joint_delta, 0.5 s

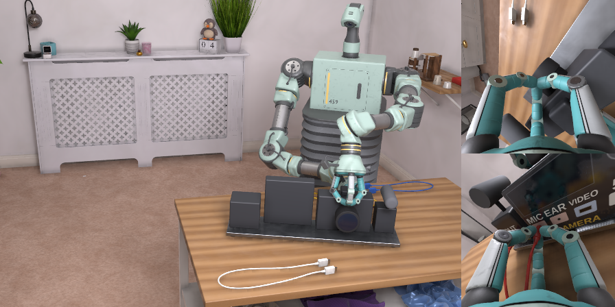R joints 43 8 -74 89 -20 -60 -113, 614 114 52, 92 39 -11, 10 -48 -87, 6, tips 0 -11 146, 9 6 146, -9 5 146. L joints 87 6 -84 48 -143 91 -93, 737 78 122, 42 7 -90, -29 -93 -21, 0, tips 0 6 133, 8 -5 134, -6 -5 133. Torso joints 248. Base. Camera 2249 135 854, -90 -25 -36, -27 96 2

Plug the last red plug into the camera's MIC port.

R519488500452493531510501t500516491i478487484m522487485 L483497498492499485505502t500488490i484510486m515511486 B500500500
